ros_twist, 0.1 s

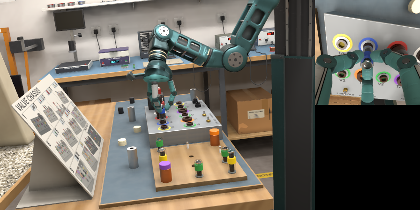R 462 -231 119, 0 0 -100, -88 -48 0, 15, tips 0 -15 152, 12 7 151, -15 9 152. Base. Camera 1274 640 452, -65 -71 -26, -71 69 -10

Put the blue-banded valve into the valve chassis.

twist: {linear: {x: -0.001, y: 0.002, z: -0.038}, angular: {x: 0.00, y: 0.00, z: 0.00}}
gripper: {position: 0.000}
thumb: {thumb_x: 0.000, thumb_y: 0.018, thumb_z: -0.009}
index: {index_x: -0.020, index_y: -0.010, index_z: -0.010}
middle: {middle_x: 0.020, middle_y: -0.010, middle_z: -0.020}
cmd_vel: {linear: {x: 0.000, y: 0.000}, angular: {z: 0.00}}
